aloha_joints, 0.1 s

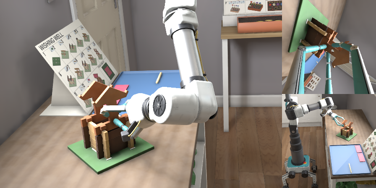R joints 104 -14 -131 98 68 -108 160, 605 18 928, 66 -65 -38, 26 -28 92, 25, tips 0 -17 198, 19 7 199, -18 7 199. Torso joints 331. Base. Camera 315 948 1383, 20 -90 -38, -98 -18 -10
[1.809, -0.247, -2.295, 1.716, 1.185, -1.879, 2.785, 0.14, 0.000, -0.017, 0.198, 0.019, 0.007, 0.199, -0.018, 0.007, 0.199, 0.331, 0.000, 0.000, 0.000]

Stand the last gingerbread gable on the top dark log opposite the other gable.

[1.804, -0.248, -2.298, 1.711, 1.181, -1.877, 2.786, 0.06, 0.000, -0.017, 0.198, 0.010, 0.006, 0.197, -0.011, 0.006, 0.197, 0.331, 0.000, 0.000, 0.000]
